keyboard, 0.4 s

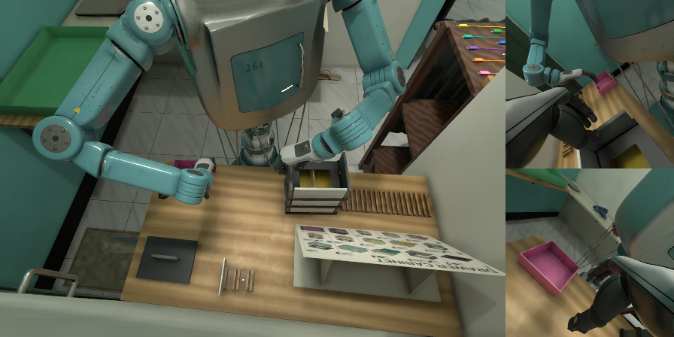R -185 738 359, -1 100 0, 5 0 100, 77, tips 15 1 125, 21 94 126, 4 93 126. L 70 655 357, -4 100 3, 100 4 4, 17, tips 15 -31 125, 21 -62 126, 4 -62 125. Base. Camera 878, -5 88 48, 100 6 0

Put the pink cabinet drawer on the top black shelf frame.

R> a62 f30 w59 i1 e2 z19 thumb 0 -19 -9 index 0 19 -9 middle 1 19 -8 L> d46 r28 s3 k3 q7 l4
